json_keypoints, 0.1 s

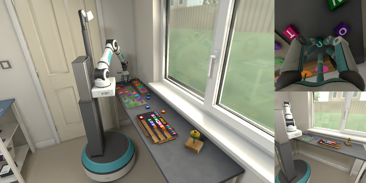R 281 539 42, 0 0 -100, 94 35 0, 39, tips 0 -28 146, 27 -8 147, 16 22 146, -16 22 146, -26 -9 147. Base. Camera 274 -1388 776, 7 90 -42, 99 -10 -6
{"arm": {"points": [280.7, 539.6, 161.6, 253.2, 528.8, 41.5, 308.7, 549.8, 41.6], "thumb": [0.0, -27.9, 146.4], "index": [26.5, -8.4, 147.0], "middle": [16.4, 22.3, 146.3], "ring": [-15.9, 22.4, 146.3], "little": [-26.4, -8.9, 146.6]}, "base": [0.0, 0.0, 0.000]}

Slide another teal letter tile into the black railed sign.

{"arm": {"points": [281.1, 538.3, 160.5, 253.4, 527.5, 40.5, 309.1, 548.5, 40.5], "thumb": [0.0, -28.0, 146.3], "index": [26.8, -8.7, 147.0], "middle": [16.6, 22.4, 146.3], "ring": [-15.3, 23.2, 146.4], "little": [-26.0, -8.9, 146.5]}, "base": [0.0, -0.1, 0.000]}
